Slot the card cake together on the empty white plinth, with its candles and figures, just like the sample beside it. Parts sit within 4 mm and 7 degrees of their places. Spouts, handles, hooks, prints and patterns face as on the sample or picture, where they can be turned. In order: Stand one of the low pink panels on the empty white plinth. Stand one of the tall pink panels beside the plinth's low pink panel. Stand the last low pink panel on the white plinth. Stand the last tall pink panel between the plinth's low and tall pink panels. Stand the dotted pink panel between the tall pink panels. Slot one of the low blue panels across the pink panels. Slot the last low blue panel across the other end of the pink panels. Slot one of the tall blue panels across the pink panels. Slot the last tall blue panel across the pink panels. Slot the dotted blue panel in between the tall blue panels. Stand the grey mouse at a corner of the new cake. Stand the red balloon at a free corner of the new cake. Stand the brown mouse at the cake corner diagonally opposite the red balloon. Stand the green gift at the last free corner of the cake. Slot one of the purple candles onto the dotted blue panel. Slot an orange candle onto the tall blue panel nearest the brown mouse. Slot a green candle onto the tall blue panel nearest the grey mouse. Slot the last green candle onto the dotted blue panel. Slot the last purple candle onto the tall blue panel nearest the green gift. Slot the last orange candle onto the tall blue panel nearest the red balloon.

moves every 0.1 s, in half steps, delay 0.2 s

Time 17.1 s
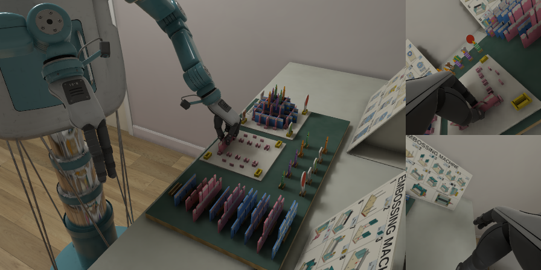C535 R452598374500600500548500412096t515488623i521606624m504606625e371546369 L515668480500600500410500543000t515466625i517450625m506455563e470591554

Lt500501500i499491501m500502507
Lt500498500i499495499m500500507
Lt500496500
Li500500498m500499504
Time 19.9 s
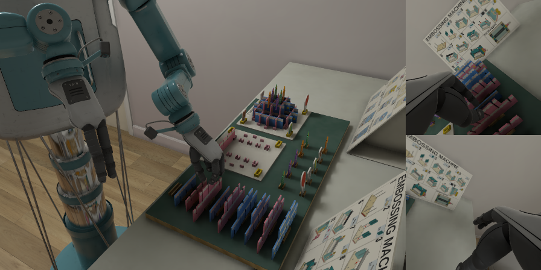C535 R452598374500600500548500412096t515488623i521606624m504606625e371546369 L499653418500600500414500551001t515465624i516441626m506456574e478616503

hold
L499508502498500499500
L497516501
L497528501
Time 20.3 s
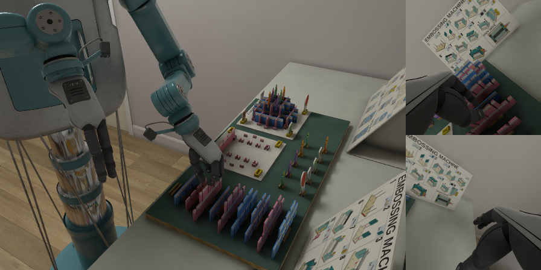C535 R452598374500600500548500412096t515488623i521606624m504606625e371546369 L499653417500600501414500551001t515465624i516441626m506456574e478616503

L500534500
L500532500
L500524500
L500512500
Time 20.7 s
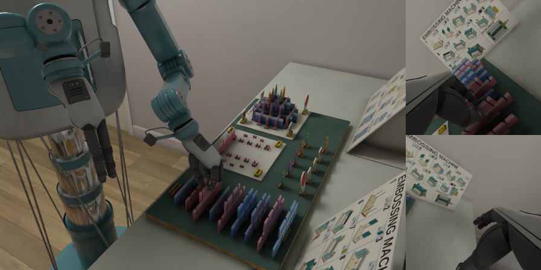C535 R452598374500600500548500412096t515488623i521606624m504606625e371546369 L499658418500600500414500551001t515465624i516441626m506456574e477616504

hold
hold
Lt500498500i500503500
Lt500496500i501505500
Li501505500
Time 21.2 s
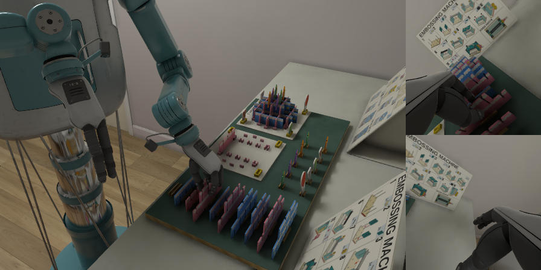C535 R452598374500600500548500412096t515488623i521606624m504606625e371546369 L499661418500600500414500551001t515465624i516441626m506456574e476616504

Lt500496500i501506500
Lt500496500
Lt500499500i500503499
L500498500t500495498i501506497m500500498
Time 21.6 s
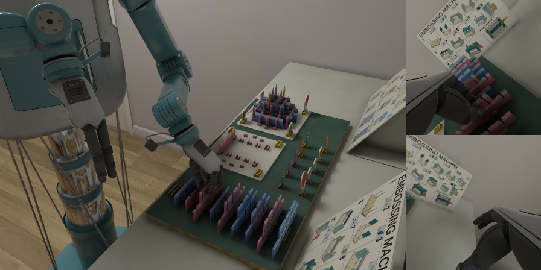C535 R452598374500600500548500412096t515488623i521606624m504606625e371546369 L499661418500600500414500551000t515462624i516445626m506456574e476616504

L500494500t500493497i501508497m500500497
L503482505t501492497i501507497m500500497
L505470516t501492497i501508497m500500497
L517466547500498500500m500500497
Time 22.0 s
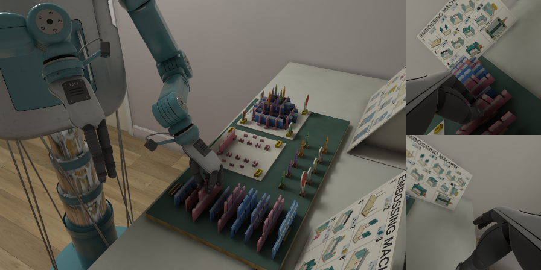C535 R452598374500600500548500412096t515488623i521606624m504606625e371546369 L499661418500600500414500551000t515461624i517447625m506456573e476616504

L530468578498496499500m500500497
L538476600499496497500m500500497e525462600
L538484606499496497500e524452606
L537492608501496498500m500500497
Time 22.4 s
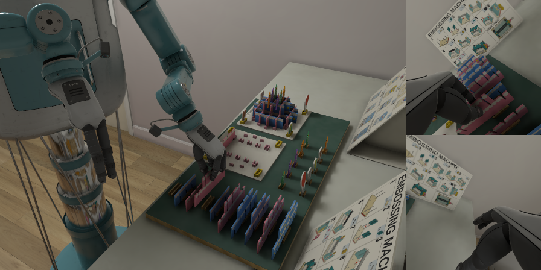C535 R452598374500600500548500412096t515488623i521606624m504606625e371546369 L501655424500600500414501550000t515461624i516447625m506456569e479614513

L539494609501496498500
L539496609501496498500m500500497
L539498609499496497500
L538500606499494497500
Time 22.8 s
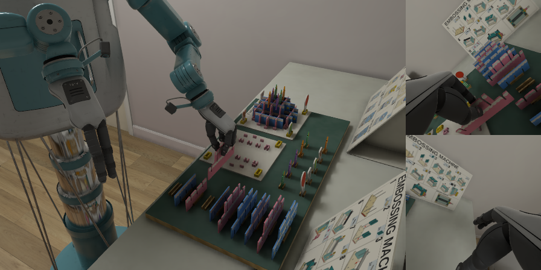C535 R452598374500600500548500412096t515488623i521606624m504606625e371546369 L510652449502600498412502548000t515461624i516447625m506456566e482602535

L536502599m500499498
L528506578501496498500
L517508552e487468527
L509506524
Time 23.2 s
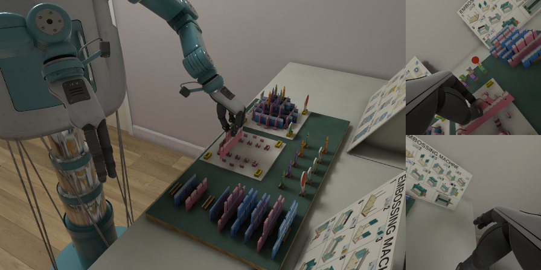C535 R452598374500600500548500412096t515488623i521606624m504606625e371546369 L518651470503600497411504545000t515461624i516447625m506456564e479588552

L504502508
hold
hold
L498502499
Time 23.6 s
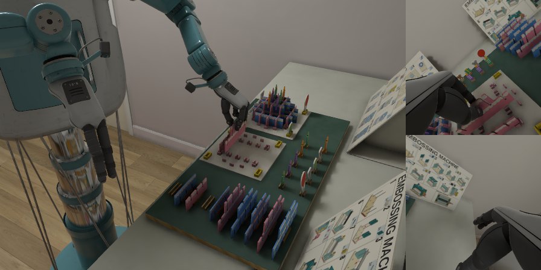C535 R452598374500600500548500412096t515488623i521606624m504606625e371546369 L521653477504600498410504544000t515461624i516447625m506455563e477583556

L498506499
L500512500
L500512500498502499500
L502512501
L500512500498502499500
